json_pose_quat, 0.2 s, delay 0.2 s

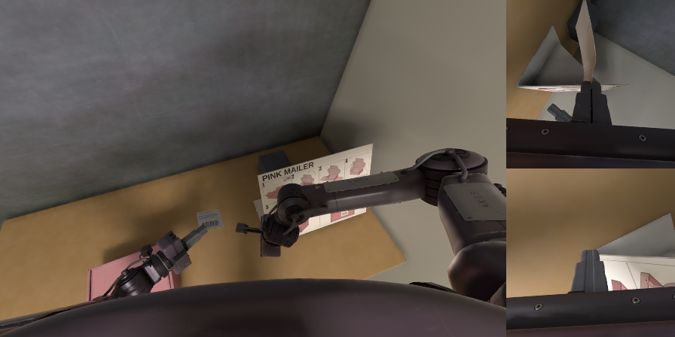R 317 -50 122, 18 14 -97, 98 -9 17, 0. L 341 137 174, 68 -71 -20, 39 11 91, 0. Base. Camera 126 -3 804, 57 -4 -82, -7 -100 0
{"right": {"position": [0.317, -0.050, 0.122], "rotation": [0.009, 0.730, 0.673, 0.116], "gripper": 0.000}, "left": {"position": [0.341, 0.137, 0.174], "rotation": [0.619, 0.655, 0.417, 0.123], "gripper": 0.000}, "base": [0.000, 0.000, 0.000]}

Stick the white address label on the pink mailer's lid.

{"right": {"position": [0.318, -0.050, 0.122]}, "left": {"position": [0.327, 0.144, 0.173], "rotation": [0.620, 0.654, 0.416, 0.123]}}
